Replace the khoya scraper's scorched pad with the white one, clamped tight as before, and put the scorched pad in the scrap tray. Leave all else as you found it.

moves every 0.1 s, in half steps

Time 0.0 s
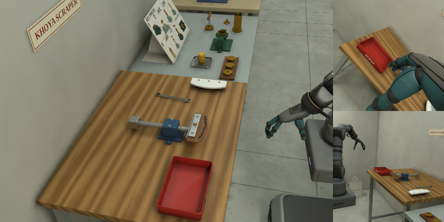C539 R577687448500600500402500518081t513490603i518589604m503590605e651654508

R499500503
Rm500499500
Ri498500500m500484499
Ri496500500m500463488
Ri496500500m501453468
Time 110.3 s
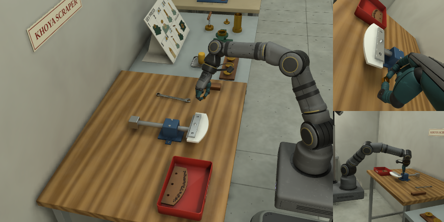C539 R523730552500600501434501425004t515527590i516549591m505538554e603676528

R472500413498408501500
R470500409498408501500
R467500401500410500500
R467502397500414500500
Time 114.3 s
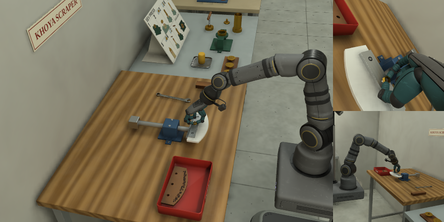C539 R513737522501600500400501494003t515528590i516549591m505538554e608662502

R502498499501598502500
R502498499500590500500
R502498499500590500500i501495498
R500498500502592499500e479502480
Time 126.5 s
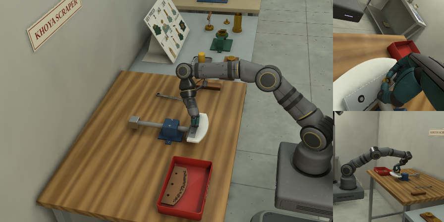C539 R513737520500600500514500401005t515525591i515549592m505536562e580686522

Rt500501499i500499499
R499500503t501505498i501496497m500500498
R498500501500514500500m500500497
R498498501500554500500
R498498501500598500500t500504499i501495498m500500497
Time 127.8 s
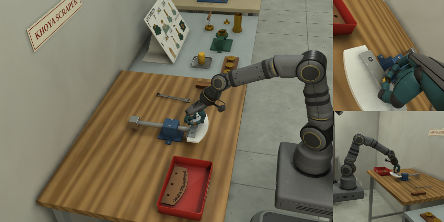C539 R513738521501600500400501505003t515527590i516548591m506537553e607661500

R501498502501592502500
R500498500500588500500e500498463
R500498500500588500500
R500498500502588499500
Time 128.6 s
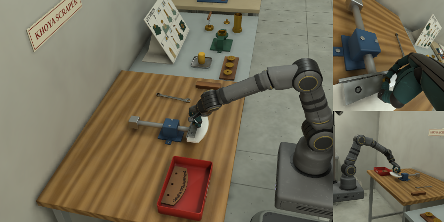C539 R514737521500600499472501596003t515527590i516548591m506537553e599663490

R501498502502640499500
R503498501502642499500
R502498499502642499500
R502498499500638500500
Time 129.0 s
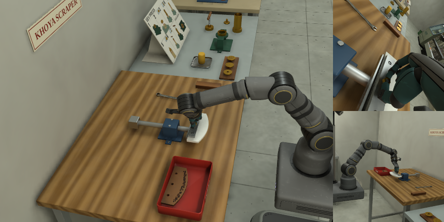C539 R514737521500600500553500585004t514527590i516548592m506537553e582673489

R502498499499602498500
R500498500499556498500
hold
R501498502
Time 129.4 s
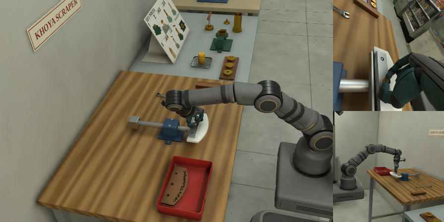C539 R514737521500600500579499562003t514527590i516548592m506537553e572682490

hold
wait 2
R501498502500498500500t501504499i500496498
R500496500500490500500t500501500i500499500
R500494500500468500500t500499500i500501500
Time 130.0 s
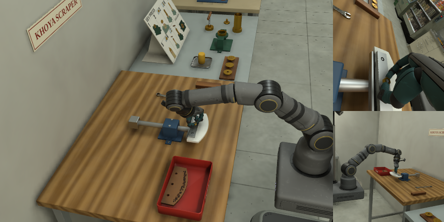C539 R514737521500600500577500564004t514526591i516549592m506537553e572682490

R498494501498428501500t500498500i500502500
R499494503498390501500t500498499i500502499
R500496504498366501500t500497499i500502499
R502498503500358500500t500497500i500506499m500499503
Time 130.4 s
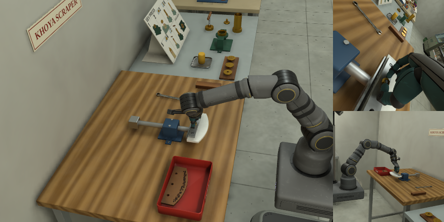C539 R514737521500600499524501597009t514524590i516551591m506537553e584671488

R499498503500358500500t500499501i499505500m500499506
R499500503500358500500m500499506
R498500501500360500500m500500505
R498500501498368501500m500500504
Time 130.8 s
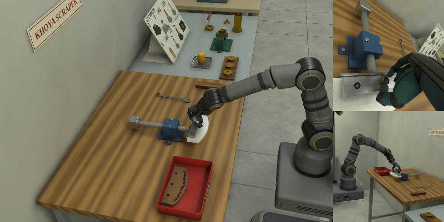C539 R514737521501600500442501582011t514523591i515556592m506536560e602662490

R498500501498384501500
R497498502499400503500
R497498504499412503500
R497498504500414500500
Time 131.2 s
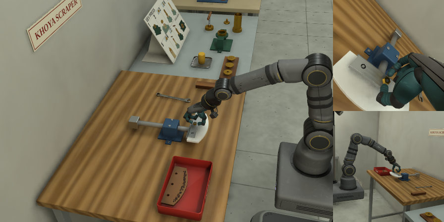C539 R514737521501600500408501540011t514523591i515556592m506536562e608660493

R496500505500412500500e492504534
R494500501500410500500
R496500500498396501500
R496498497498380501500e460528575
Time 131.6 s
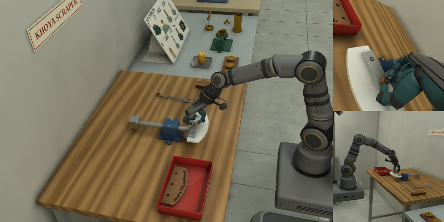C539 R513737521501600501402501479011t514523591i515556592m505536562e606662499

R496498497497364502500
R497498499497358502500
R500500500498356501500
R500502500500358500500
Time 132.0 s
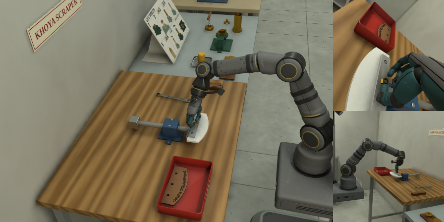C539 R513736521500600500450500413011t514523591i515556592m506536562e596670515

R502504499500370500500
R502506499499386498500
R503504501499422498500
hold
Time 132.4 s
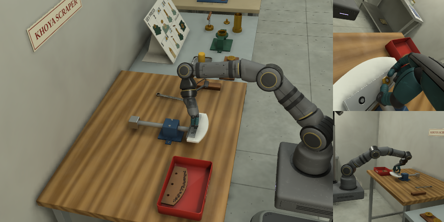C539 R513737521500600500511500401011t514523591i515556592m506536562e581685521

R500500500500486500500
hold
R500500500500500500500
Rt501501500i500499500
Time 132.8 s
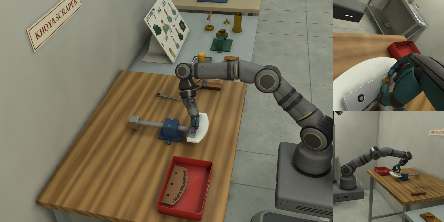C539 R513737520500600500514500401011t514523591i515556592m505536562e580686521

Rt500505500i500495500
Rt500505500
Ri500495500
Rt500498500i501495500
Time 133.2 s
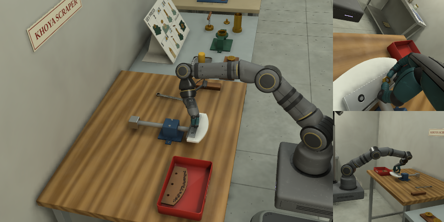C539 R513737521500600500514500401004t514527591i515551592m506536562e580686521

Ri500499500
Rt500500498i500498498
Rt501504498i501496497m500500498
Rt501506497i501494496m500500497
Ri501494497
R501498502500502500500t501504499i501495498m500500497
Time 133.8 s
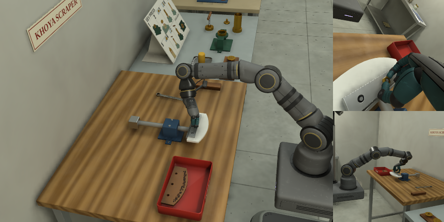C539 R513737520500600500514500401003t515527589i515550591m506536560e580686521

R500498500500532500500t500501500i500497499
R500498500500578500500m500500497
R498498501500618500500
R499498503500636500500m500501498
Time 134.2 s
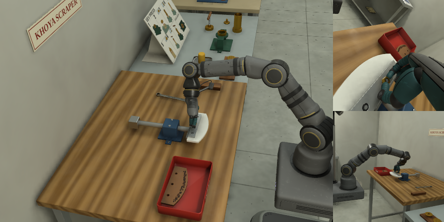C539 R513737520500600500488500401004t514526590i515549591m506536556e588678520

R499498503500640500500t501503499i501497499
R500500504500640500500t501504499i501497499m500501499
R500500504501638502500t501505498i501496498m500500499
R502500503503636501500i501495498m500500498
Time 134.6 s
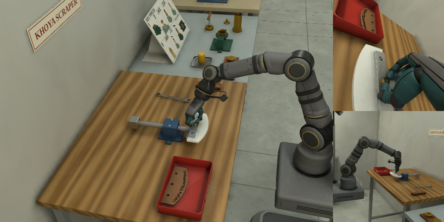C539 R513737521501600500413501451004t514526590i516549591m506537555e602665508

R502500503502624499500t501506498i501494497
R503500501500608500500
R501498502501594502500t501506498i501493497e515490450
R500498500501588502500t501506498
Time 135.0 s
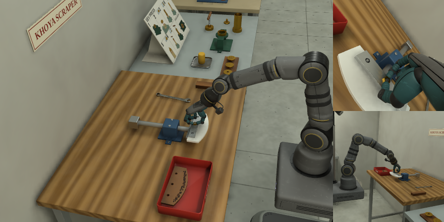C539 R513738522501600500401501512003t515528590i516549591m506537553e608661496

R500498500501586502500
R500498500500586500500
R500498500502592499500
R501498502503608498500
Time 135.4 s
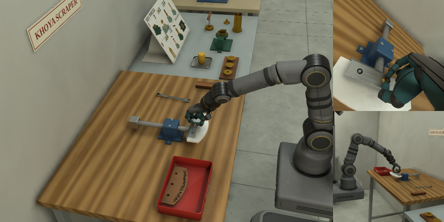C539 R514738521500600498424501565003t514528590i516549592m506537553e606661492

R501498502504626500500
R501498502504636500500
R500498500504640500500
R500498500502640499500e390560477
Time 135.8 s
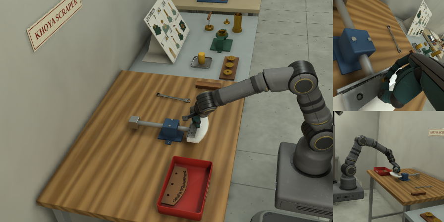C539 R514737521499600499490501600003t514527590i516548592m506537553e594665489

R500498500501642497500
R502498499501642497500
R501498497501626497500
R500498500501584497500
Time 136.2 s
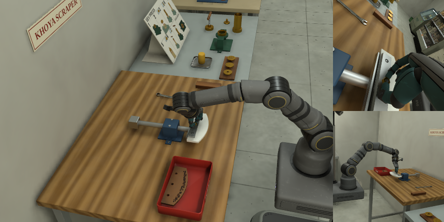C539 R514737521499600500567500574004t514527590i516548592m506537553e576678488

hold
R501498502
hold
hold
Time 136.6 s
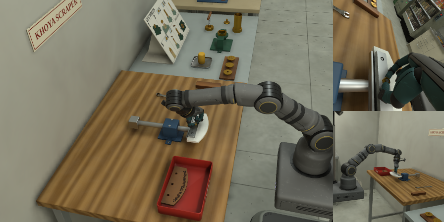C539 R514737521500600500579500562003t514527590i516548592m506537553e572682489

R501498502499498498500t501505498i500495497
R500496500500492500500t500501499i500499499
R498494501500472500500t500499500i500501500
R499494503500432500500t500498500i500502500
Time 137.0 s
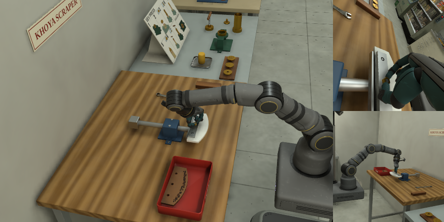C539 R514737521500600500576500566005t514526590i516549593m506537553e573681488

R499494503500392500500t500498500i500502500
R501496502500366500500t500497500i500502500
R501498502500358500500t500496500i500506499m500500502
R499500503500358500500t500498500i499505499m500500505
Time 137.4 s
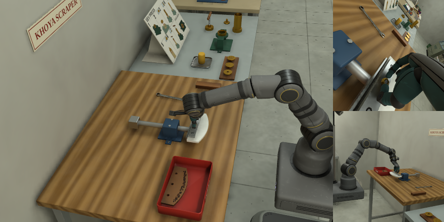C539 R514737521500600500515500599010t514523590i516552592m506537554e588669487

R499500503500358500500t501500500
R498500501500360500500i499501500m500500505
R498500501498366501500m500500504
R498500501498384501500m500499504
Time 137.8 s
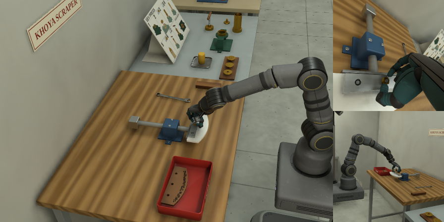C539 R514737521501600500444500583011t514523590i515556592m506537559e605661490

R497498504498402501500
R497498504500414500500
R497498504500416500500
R497500502500414500500
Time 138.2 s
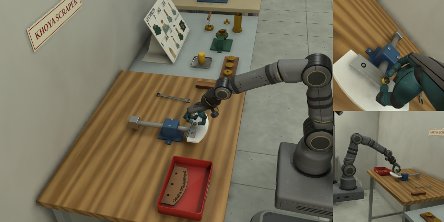C539 R514737521501600500405501531011t515523590i515556592m506536562e608661493

R495498503499412503500
R496500500498404501500
R495498498498386501500
R496500497498370501500
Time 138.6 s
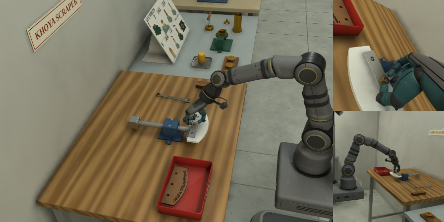C539 R513737521501600500401501484011t515523590i515556592m506536562e604662499

R496498497498358501500
R499500498498356501500
R499502498498356501500
R502504499498366501500
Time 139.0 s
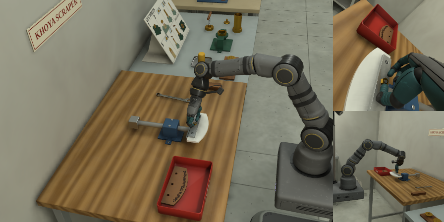C539 R513736521500600500454500411011t515523590i515556592m506536562e590672511

R502504499500382500500
R502504499500410500500
R502502499500448500500
hold
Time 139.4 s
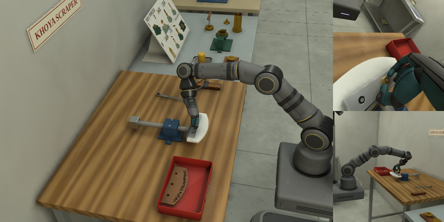C539 R513737521500600500509500400011t515523590i515556592m506536562e578684516

hold
hold
hold
Rt500505501i500495500
hold
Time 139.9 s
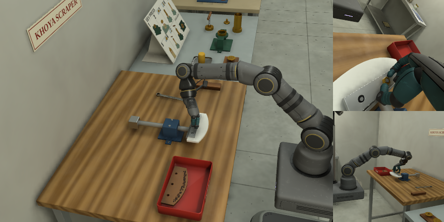C539 R513737520500600500514500401007t515525591i515553592m506536562e578684516

Rt500504500i500495500
Rt500497500i501495500
Ri501495500
Rt500500499i500498499
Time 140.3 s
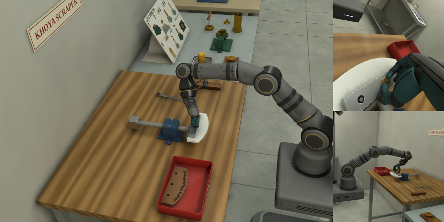C539 R513737520500600500514500401006t515524591i515549593m506536562e578684516

Rt500504498i500497497m500500498
Rt501507497i501495496m500500497
Rt500503499i501496498
Ri500497498m500500497
R499500503500520500500t501500500i500498499m500500497
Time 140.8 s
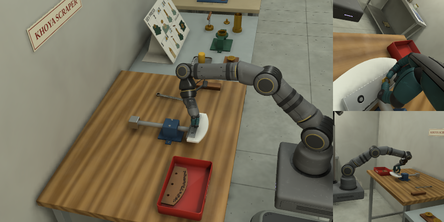C539 R513737520500600500513500401004t515527590i515549592m506536559e578684516

R498500501500564500500t500500499
R498498501500606500500m500500498
R499498503500632500500i501497498m500501498
R499498503500640500500t500501500
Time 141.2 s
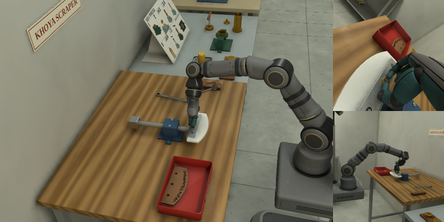C539 R513737520500600500464500407004t515526589i515549591m506537556e588674513

R500500504500640500500t500503499m500501498
R500498504500638500500i500496498
R502500503500636500500t500504499m500500498
R502500503500628500500t501505498i501495497
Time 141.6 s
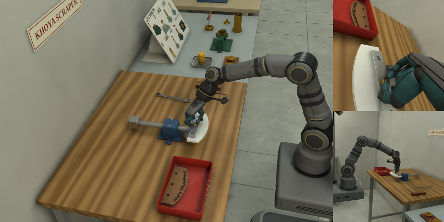C539 R513737521501600500407501464005t514526590i515549591m506537554e602664501

R502500503501614502500t501506498i501493497
R501500502501598502500
R501500502501590502500e511492462
R500500500500586500500
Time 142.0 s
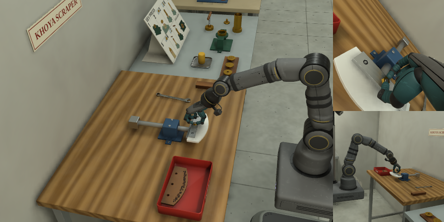C539 R513737522500600499404500527004t515527590i515549591m506537553e607661493

R500500500502588499500
R500500500502592499500e476506465
R501500502503608498500
R501498502503622498500
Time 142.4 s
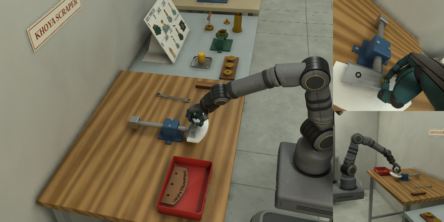C539 R514737522500600498432502574004t515527590i515549592m506537553e604661488

R501498502503636498500
R502498499503640498500
R502498499503640498500
R501500497503640498500
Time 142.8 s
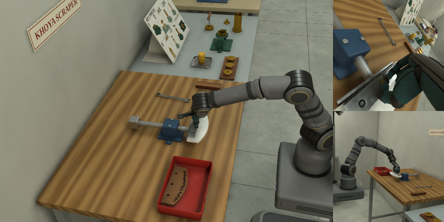C539 R514737521499600499508501600004t515526590i515548591m506537553e589668480

R501500497503640496500
R501500497501632497500
R499500498501592497500
R499502498501548497500
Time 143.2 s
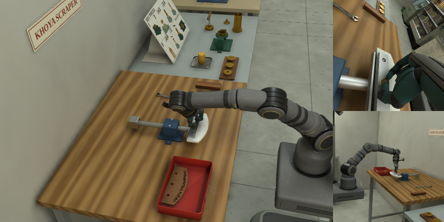C539 R514737521499600500575501566004t514526590i515548591m506537553e572683481

hold
hold
hold
R500500500499498498500t501505498i501496498
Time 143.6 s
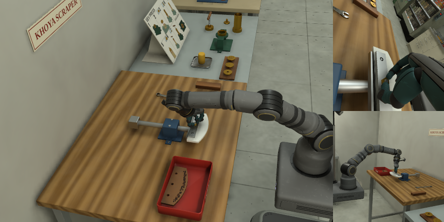C539 R514737521500600500579500561004t515526590i515548591m506537553e571684482

R498498501499492498500t500502499i500498499
R497496499499478498500t500499500i500501500
R498496501500438500500t500498500
R499496503500398500500t500497500i500502500
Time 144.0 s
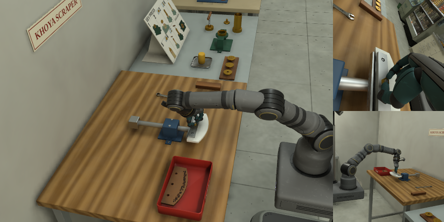C539 R514737521500600500571500571005t515525590i515549592m506537553e573682480

R501496502500370500500t500497500i500503500
R499498503500360500500t499496500i499504500
R499500503500358500500t500499501i499505500m500499504
R499500503500358500500m500500505
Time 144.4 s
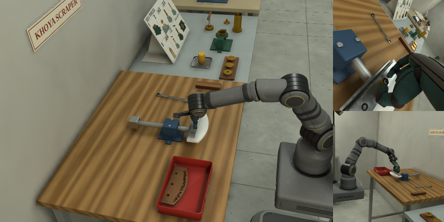C539 R514737521500600500498500600011t514522590i515553592m506537554e591667480

R498500501500360500500t500501500m500500505
R498500501498364501500m500500505
R498500501498378501500m500500504
R497498504499396503500
